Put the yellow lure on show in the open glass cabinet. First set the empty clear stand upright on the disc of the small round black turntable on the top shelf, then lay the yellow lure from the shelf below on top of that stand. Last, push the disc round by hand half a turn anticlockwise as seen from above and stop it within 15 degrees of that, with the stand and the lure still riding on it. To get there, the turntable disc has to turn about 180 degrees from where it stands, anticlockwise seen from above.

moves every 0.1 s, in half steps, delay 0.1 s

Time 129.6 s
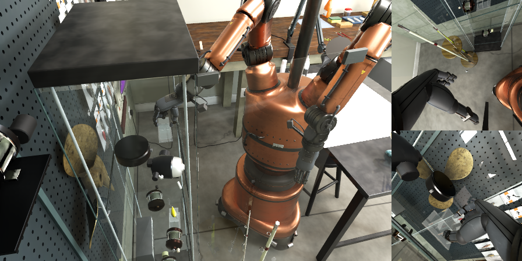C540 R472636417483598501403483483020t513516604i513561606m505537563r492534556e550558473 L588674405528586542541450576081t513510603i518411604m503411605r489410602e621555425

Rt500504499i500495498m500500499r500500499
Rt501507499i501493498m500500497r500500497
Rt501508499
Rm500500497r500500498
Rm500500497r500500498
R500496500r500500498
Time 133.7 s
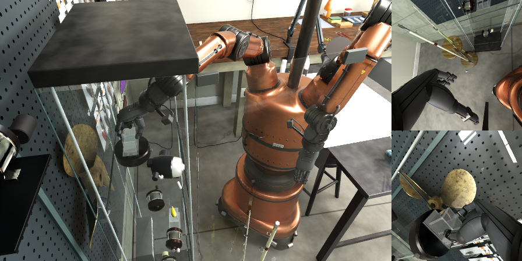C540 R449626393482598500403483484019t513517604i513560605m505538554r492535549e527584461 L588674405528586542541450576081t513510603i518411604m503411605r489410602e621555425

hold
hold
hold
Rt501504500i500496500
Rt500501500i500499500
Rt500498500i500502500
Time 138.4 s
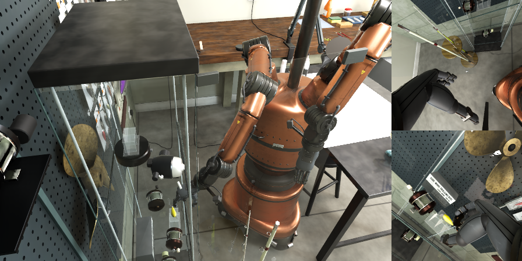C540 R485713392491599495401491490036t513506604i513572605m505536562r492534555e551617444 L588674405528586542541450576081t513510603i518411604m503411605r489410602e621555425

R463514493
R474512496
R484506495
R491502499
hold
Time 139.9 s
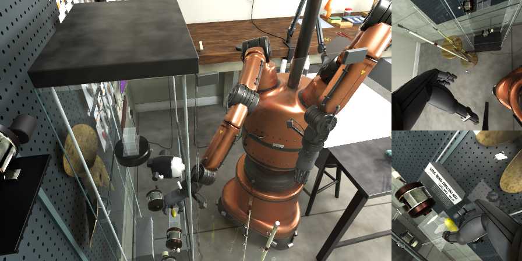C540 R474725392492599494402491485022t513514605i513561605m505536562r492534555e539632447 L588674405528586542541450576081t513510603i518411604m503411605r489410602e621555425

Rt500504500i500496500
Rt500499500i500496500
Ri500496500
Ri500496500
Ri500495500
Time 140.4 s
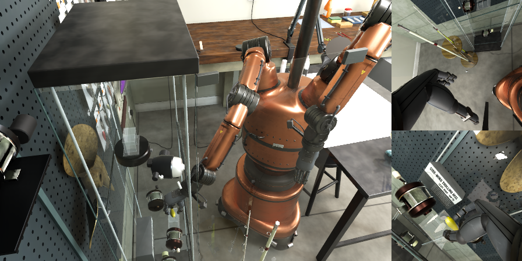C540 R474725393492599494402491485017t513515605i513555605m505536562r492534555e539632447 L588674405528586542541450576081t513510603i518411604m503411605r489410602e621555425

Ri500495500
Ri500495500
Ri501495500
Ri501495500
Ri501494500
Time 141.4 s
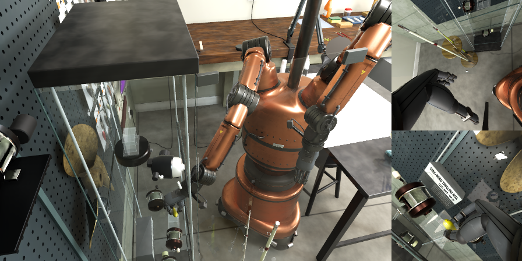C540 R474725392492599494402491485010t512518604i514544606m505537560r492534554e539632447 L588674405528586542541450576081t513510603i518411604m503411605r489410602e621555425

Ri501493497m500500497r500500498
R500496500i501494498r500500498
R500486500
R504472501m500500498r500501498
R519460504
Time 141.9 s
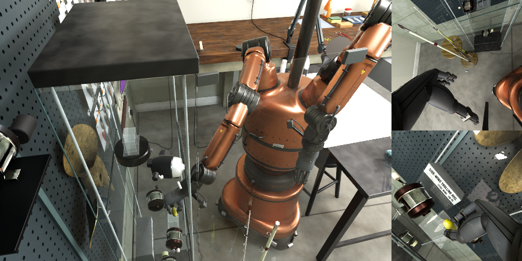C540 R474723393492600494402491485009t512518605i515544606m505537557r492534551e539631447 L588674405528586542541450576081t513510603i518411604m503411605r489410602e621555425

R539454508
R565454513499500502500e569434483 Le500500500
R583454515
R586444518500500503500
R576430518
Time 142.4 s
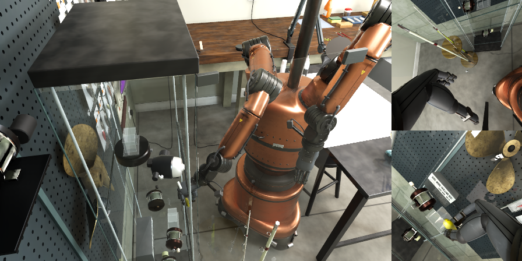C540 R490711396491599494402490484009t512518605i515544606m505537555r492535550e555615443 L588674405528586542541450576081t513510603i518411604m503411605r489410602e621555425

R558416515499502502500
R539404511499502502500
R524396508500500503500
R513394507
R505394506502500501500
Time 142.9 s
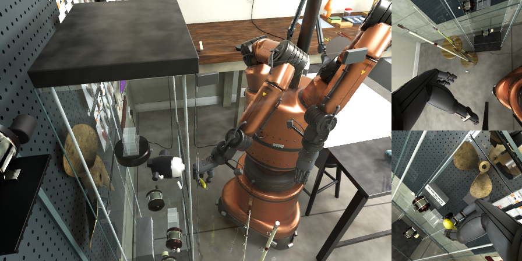C540 R502686398488599493402487484009t512518605i515544606m505537555r492535550e571593448 L588674405528586542541450576081t513510603i518411604m503411605r489410602e621555425

R501394506t502507499
R499394504
R499394504500502503500e486428547
R499392504
R499394504
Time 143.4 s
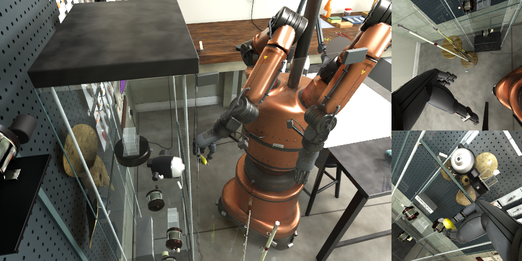C540 R502656399486599493402485484009t513518605i515544606m505537555r492535550e569571459 L588674405528586542541450576081t513510603i518411604m503411605r489410602e621555425

R496396505499500502500
R492396504
R477400501500500503500
R458406497
R433424494
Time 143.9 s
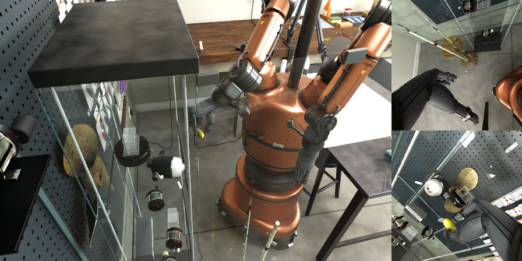C540 R498628399484598492403483484009t513518605i515544606m505537555r492535550e564558472 L588674405528586542541450576081t513510603i518411604m503411605r489410602e621555425

R414444492500500503500
R402468488
R399484486
R399494486
R405498488499498502500
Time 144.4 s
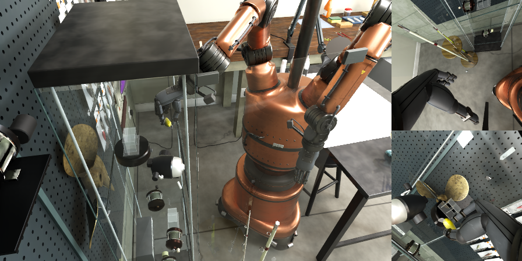C540 R473617396483598493403482484009t513518605i515544606m505537555r492535550e548561470 L588674405528586542541450576081t513510603i518411604m503411605r489410602e621555425

R415500488
R428500490499500502500
R441502492
R453506493500500503500
R469512495
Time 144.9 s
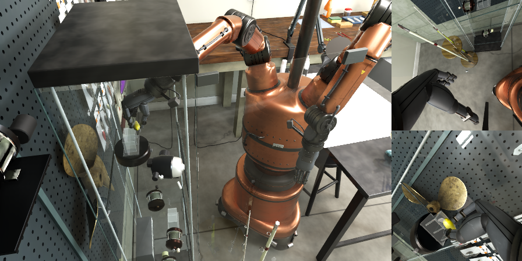C540 R452617393483598492403482484009t513518605i515544606m505537555r492535550e532573465 L588674405528586542541450576081t513510603i518411604m503411605r489410602e621555425

R482514497
R491508499
hold
hold
hold
R498504499500500497500t500505499i500495498
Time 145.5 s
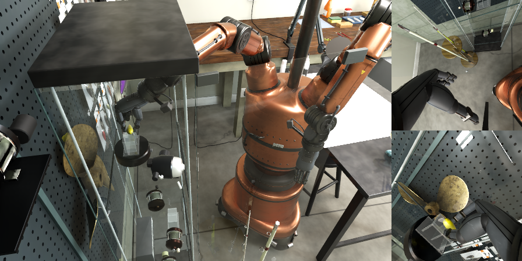C540 R449620393482598493403481484009t513518605i515544606m505537555r492535550e528579464 L588674405528586542541450576081t513510603i518411604m503411605r489410602e621555425

R497510498i500496498m500500501
R497510498500500497500t500504499m500500502r500500501
R501506498
Ri501497499m500500502
Ri500497499r500499501
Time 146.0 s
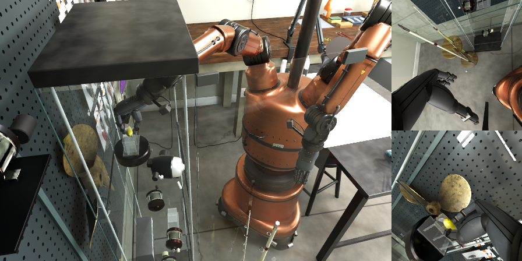C540 R448622392484598492403483484009t513519604i514545605m505537557r492535551e526580463 L588674405528586542541450576081t513510603i518411604m503411605r489410602e621555425

Rt499503500
Rm500500501r500499501
R500502500t499502500i500497499r500500501
Rt500501500i500499500r500501500
Rt501499500i500501500m500500499r500500499
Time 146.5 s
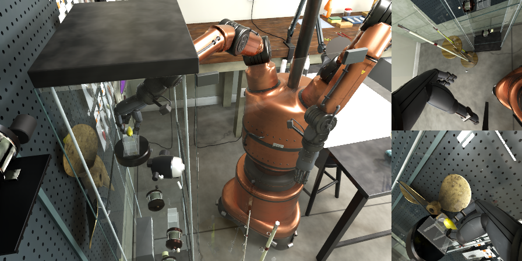C540 R448622392484598492403483484009t513519604i514546606m505536559r492534552e526580463 L588674405528586542541450576081t513510603i518411604m503411605r489410602e621555425

Rt501496500i500503500r500500499
Rt501494500i500505500
R500500500t500489500i499517499m500500502r500500502
Rt499488500i499514499r500500503
Rt499489500r500500503
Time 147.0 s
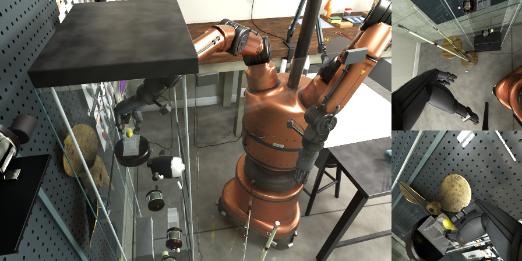C540 R448621392484598492403483484017t513515604i513553606m505536558r492534552e526580463 L588674405528586542541450576081t513510603i518411604m503411605r489410602e621555425

Ri500502500m500500502r500500502
Rm500500502
Rt500499500m500500502
Rt500501500r500500501
Rt500502500
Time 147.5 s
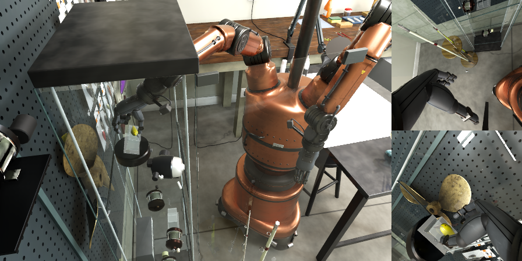C540 R448621392484598492403483484032t512504604i513562605m505536562r492534555e526580463 L588674405528586542541450576081t513510603i518411604m503411605r489410602e621555425

Rt501503500
Rt501504500
Rt501504500
Rt500504500
Rt500503501
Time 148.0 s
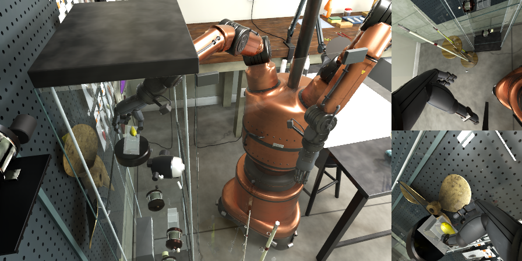C540 R448621392484598492403483484028t513508604i513562605m505536562r492534556e526580463 L588674405528586542541450576081t513510603i518411604m503411605r489410602e621555425

hold
hold
hold
Rt500498500
hold
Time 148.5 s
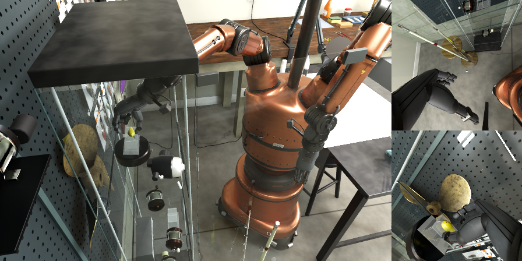C540 R448621392484598492403483484024t513512605i513562605m505536562r492534556e526580463 L588674405528586542541450576081t513510603i518411604m503411605r489410602e621555425

hold
Rt500498500
Rt500498500
Rt500497500
hold
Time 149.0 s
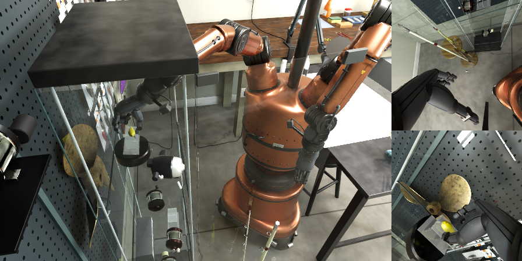C540 R448621392484598492403483484026t513511605i513562605m505536562r492534556e526580463 L588674405528586542541450576081t513510603i518411604m503411605r489410602e621555425

hold
hold
hold
hold
hold
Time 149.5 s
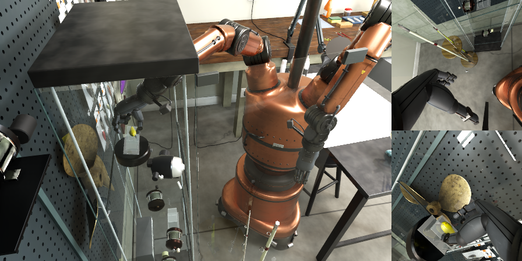C540 R448621392484598492403483484028t513509605i513562605m505536562r492534556e526580463 L588674405528586542541450576081t513510603i518411604m503411605r489410602e621555425

Rt500500499
Rt500501500
hold
hold
hold
Rt500499500
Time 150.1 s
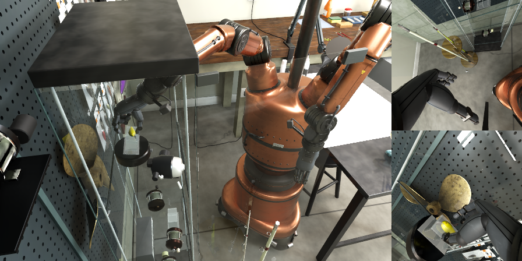C540 R448621392484598492403483484026t513510604i513562605m505536562r492534556e526580463 L588674405528586542541450576081t513510603i518411604m503411605r489410602e621555425

hold
hold
hold
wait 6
Rt500499501
hold
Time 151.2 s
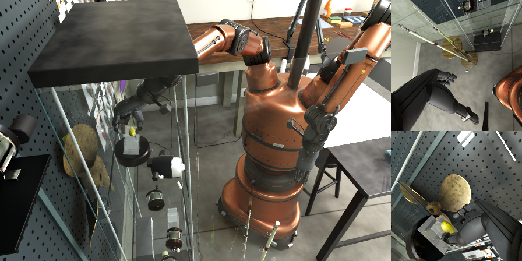C540 R448621392484598492403483484027t513510604i513562605m505536562r492534556e526580463 L588674405528586542541450576081t513510603i518411604m503411605r489410602e621555425

hold
hold
hold
R497500500
R499496502t500500499
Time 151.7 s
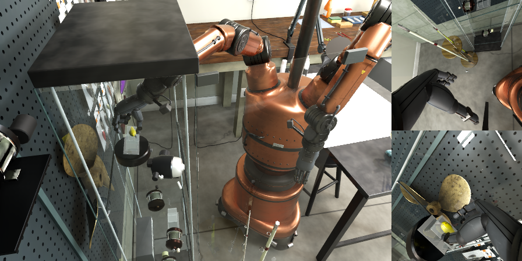C540 R448621392484598492403483484027t512509605i513562605m505536562r492534556e526580463 L588674405528586542541450576081t513510603i518411604m503411605r489410602e621555425

R502486501
R510474503t500503500
R532476503501500498500t500505500
R551484505502500497500t500507500
R563492506504500495500
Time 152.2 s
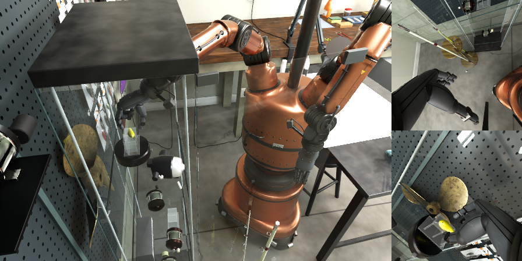C540 R453617393485599493403484484024t513512605i513562605m505536562r492534556e528577464 L588674405528586542541450576081t513510603i518411604m503411605r489410602e621555425

R567500506505500494500
R561502507505502494500
R553502506504502495500
R539502504502500497500
R526500504
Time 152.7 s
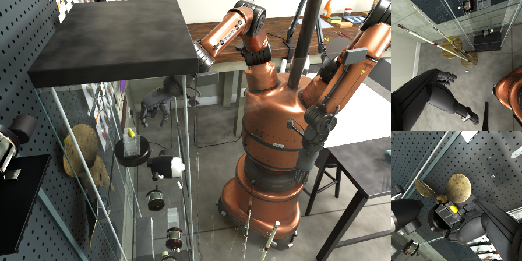C540 R469617394489599497402489484020t513516604i513562605m505536562r492534556e539567467 L588674405528586542541450576081t513510603i518411604m503411605r489410602e621555425

R515500503501500498500
hold
hold
hold
Rt504502500i500503500m500500501
Rt524514498i501519499m499499512r500499505
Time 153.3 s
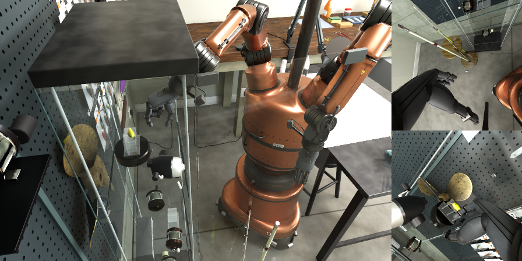C540 R472617395490599497402490483020t513516604i513562605m505536562r492534556e541566468 L588674405528586542541450576081t513510603i518411604m503411605r489410602e621555425

Rt541531488i504537493m498524538r499505526
Rt539547473i506545483m498568537r496539544
Rt516553463i508537479m499585511r495583523
Rt491544467i506521484m500564488r495576502
Rt489524482
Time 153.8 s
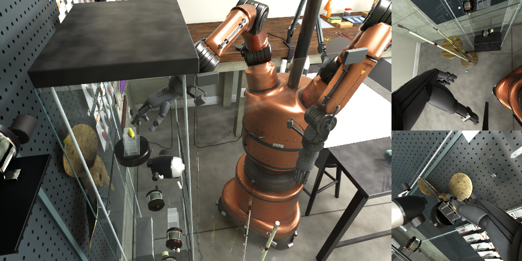C540 R472617395490599497402490483028t560571574i520614588m503609601r488593600e541566468 L588674405528586542541450576081t513510603i518411604m503411605r489410602e621555425

Rt497506494i502502498m500506495
Rt498497505i501494506m500479512r500494504
Rt493490512i502486512m501433510r502455514
Rt485486515i502482514m501415476r505421491
Rt478485511i501481512m501438453r505429458
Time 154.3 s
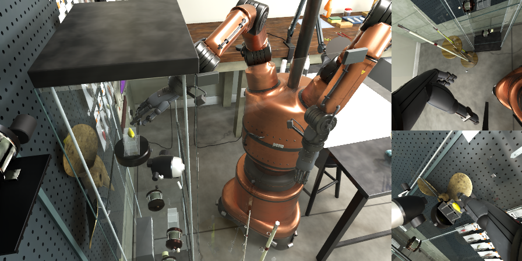C540 R472617395490599497402490483001t546579572i524609592m504575606r487586601e541566468 L588674405528586542541450576081t513510603i518411604m503411605r489410602e621555425

Rt484492504m500477458r504463452
Rt492496501i500492503r501493472
Rt498498499i500497501m500500494
Rt500497501m500501495r500501495
R503506500t500498501r500501496
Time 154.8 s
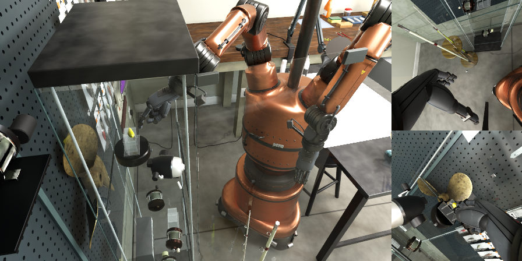C540 R472617395490599497402490483000t528568579i524593602m504533557r492531553e541566468 L588674405528586542541450576081t513510603i518411604m503411605r489410602e621555425

R507520497501500498500m500500498
R510534497502500497500
R511550495502500497500
R507556497502500497500
R500554500
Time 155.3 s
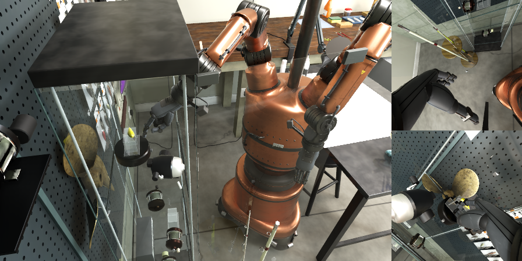C540 R474626394492600499402492483000t528566580i524593602m504534554r492532549e542567466 L588674405528586542541450576081t513510603i518411604m503411605r489410602e621555425

R496546502
R493536503
R496526502
R499516502
R499506502
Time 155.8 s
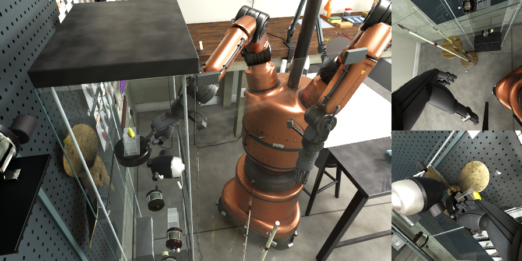C540 R473637394493600499402493483000t528566580i524593602m504534554r492532549e541570463 L588674405528586542541450576081t513510603i518411604m503411605r489410602e621555425

hold
hold
R500502500i500499501
hold
R502502504
R502502511
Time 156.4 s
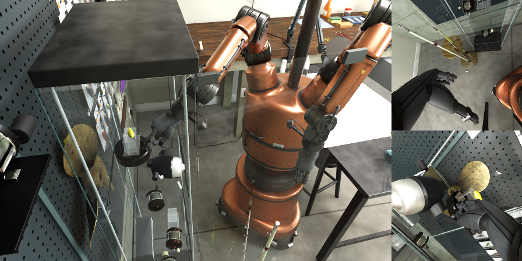C540 R473637394492600499402492483000t528566580i525593602m504534554r492532549e542571463 L588674405528586542541450576081t513510603i518411604m503411605r489410602e621555425

R501502516i499499500
R500504520
R501504523i499499500
R498502526i499498501
R493502527i499497501
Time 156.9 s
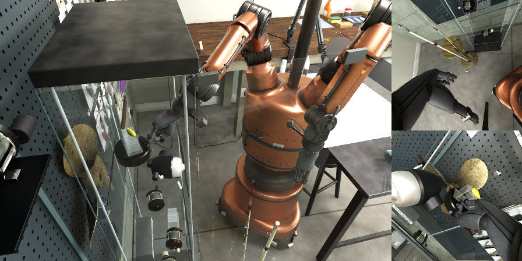C540 R474637398492600499402492483000t528566580i524594601m504534554r492532549e543567465 L588674405528586542541450576081t513510603i518411604m503411605r489410602e621555425

R489502529
R486504527
R482504524
R479504522i500497501
R479504519
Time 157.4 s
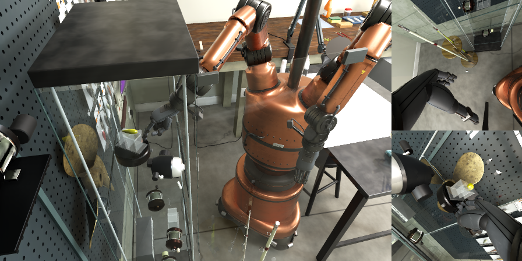C540 R470637405492600499402492483000t528566580i524593602m504534554r492532549e542564469 L588674405528586542541450576081t513510603i518411604m503411605r489410602e621555425

R479504515
R477504511
R480502508
R484504505
R489500505i499497502
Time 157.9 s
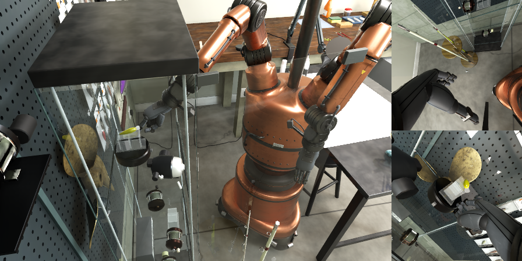C540 R465637408492600499402492483000t528566580i524593602m504534554r492532549e539564470 L588674405528586542541450576081t513510603i518411604m503411605r489410602e621555425

R495494504
R505488506
R519486508
R537486500i500500499
R552492483i501502499
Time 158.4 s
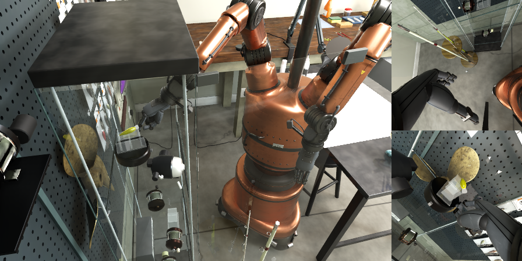C540 R465635410492600499402492483000t528566580i523590603m504534554r492532549e539562472 L588674405528586542541450576081t513510603i518411604m503411605r489410602e621555425

R552496459
R543498434
R520500425
R493504428
R475508445
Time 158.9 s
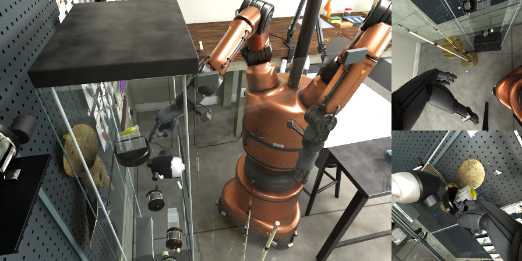C540 R476634397493600499402493483000t528566580i524592602m504534554r492532549e544566466 L588674405528586542541450576081t513510603i518411604m503411605r489410602e621555425

R471510472
R478510489
R491510499
R499508504
R504504508i500501500
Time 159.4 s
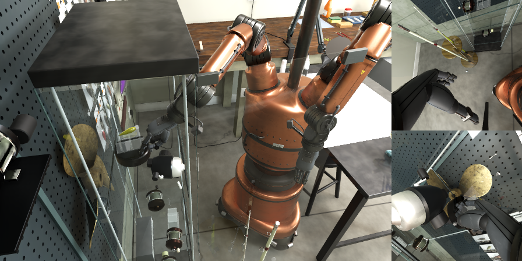C540 R471637390493600499402493483000t528566580i524592602m504534554r492532549e539576460 L588674405528586542541450576081t513510603i518411604m503411605r489410602e621555425

R508504513i499500500
R510504517i499499500
R509502521
R507502525
R506502526i499498500
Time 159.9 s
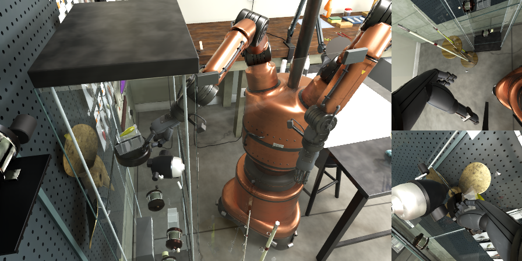C540 R473637393492600499402492483000t528566580i525594601m504534554r492532549e541572462 L588674405528586542541450576081t513510603i518411604m503411605r489410602e621555425

R503502527
R500502527i498498501
R497502528i499498501
R496502526
R492502524
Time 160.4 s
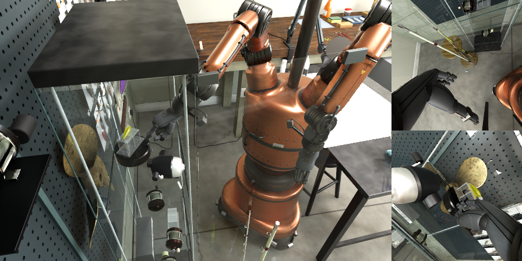C540 R473637400492600499402492483000t528566580i524593601m504534554r492532549e543566466 L588674405528586542541450576081t513510603i518411604m503411605r489410602e621555425

R492502519i499497501
R492502514
R493502510i500496502
hold
hold
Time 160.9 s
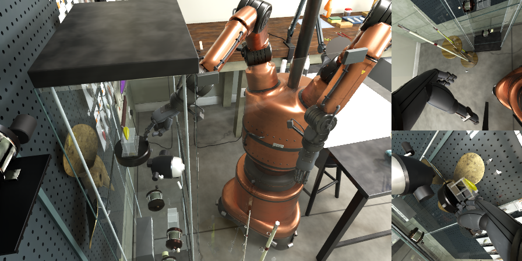C540 R471637404492600499402492483000t528566580i523593601m504534554r492532549e543564468 L588674405528586542541450576081t513510603i518411604m503411605r489410602e621555425

hold
R502498501i500497501
R506490502
R518478503
R534470505i500501500
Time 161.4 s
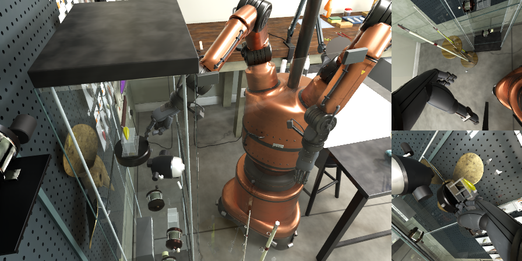C540 R472636404492600499402492483000t528566580i524590603m504534554r492532549e543564469 L588674405528586542541450576081t513510603i518411604m503411605r489410602e621555425

R553464506i500502499
R568462505i500502499e533468529
R584472504e540470527
R590482499e550476519
R587488496
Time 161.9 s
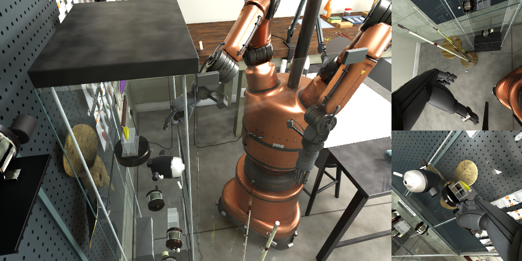C540 R490627406492600499402492483000t528566580i524592602m504534554r492532549e552556475 L588674405528586542541450576081t513510603i518411604m503411605r489410602e621555425

R577492496
R563494499
R552494500
R540496499
R530498500
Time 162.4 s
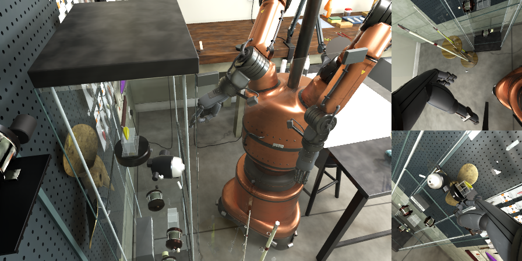C540 R508625405492600499402492483000t528566580i524592602m504534554r492532549e563553478 L588674405528586542541450576081t513510603i518411604m503411605r489410602e621555425

R516498499
hold
R500500500
hold
R500500500498500499500
hold
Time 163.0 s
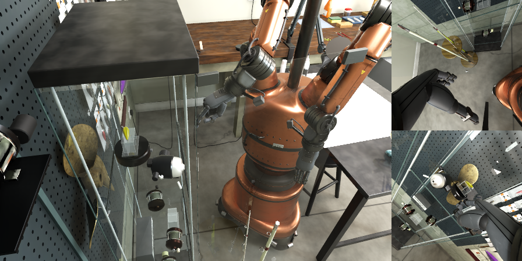C540 R511625405492600500402492483000t528566580i524592602m504534554r492532549e565552479 L588674405528586542541450576081t513510603i518411604m503411605r489410602e621555425

hold
hold
hold
hold
hold
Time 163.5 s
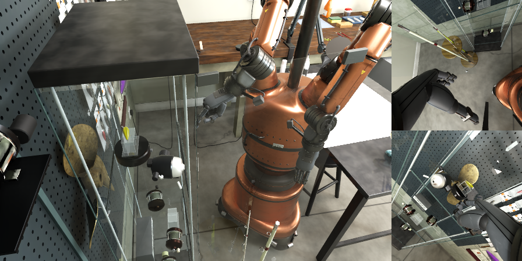C540 R511625405493600499402493483000t528566580i524592602m504534554r492532549e565552479 L588674405528586542541450576081t513510603i518411604m503411605r489410602e621555425

hold
hold
hold
